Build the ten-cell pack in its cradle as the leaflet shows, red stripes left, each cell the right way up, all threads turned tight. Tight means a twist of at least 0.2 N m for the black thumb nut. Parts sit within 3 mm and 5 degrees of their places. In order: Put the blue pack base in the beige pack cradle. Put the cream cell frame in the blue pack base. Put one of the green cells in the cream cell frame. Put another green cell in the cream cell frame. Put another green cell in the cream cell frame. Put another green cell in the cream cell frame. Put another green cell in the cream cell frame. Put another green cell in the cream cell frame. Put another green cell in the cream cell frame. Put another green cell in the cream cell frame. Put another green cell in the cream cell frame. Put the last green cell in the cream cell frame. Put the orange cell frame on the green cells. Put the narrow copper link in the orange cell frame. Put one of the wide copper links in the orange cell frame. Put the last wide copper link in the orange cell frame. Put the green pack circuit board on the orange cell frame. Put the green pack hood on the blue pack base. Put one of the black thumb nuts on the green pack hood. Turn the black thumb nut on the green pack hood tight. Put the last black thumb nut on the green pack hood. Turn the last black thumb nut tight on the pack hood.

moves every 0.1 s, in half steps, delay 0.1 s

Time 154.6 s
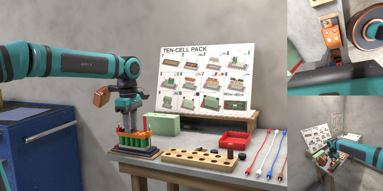C511 R484582512500600500448500415032

R501452497500506500500
R509460496500518500500
R518472496500532500500
R524484495500544500500
R526490496500550500500
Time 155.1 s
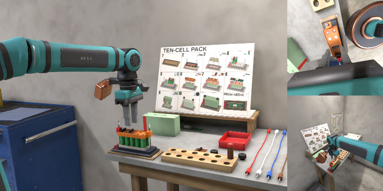C511 R485575512500600500442500419032

R526494496500552500500
R526494495500552500500
R526494495500552500500
R528496494502552499500
R529496493502552499500
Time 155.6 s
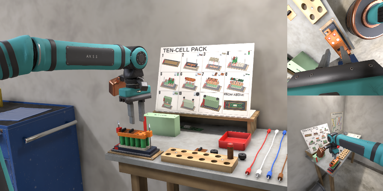C511 R491574511499600500416499446032

R530498495499552498500
R532498494499552498500
R534500494499552498500
R534500494500554500500
R536498493500554500500
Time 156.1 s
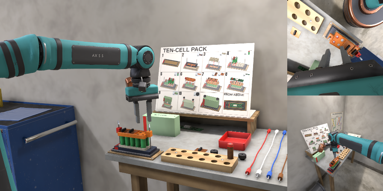C511 R497574510500600500403500476032

R536500493500552500500
R538500492500552500500
R538502492500552500500
R538502492499552498500
R540502491499552498500
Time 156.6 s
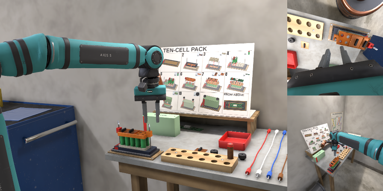C511 R504575509499600500401499512032

R540502493499552498503
R540504493500552500500
R540504493500552500500
R540506491500552500500
R540506491499554498500
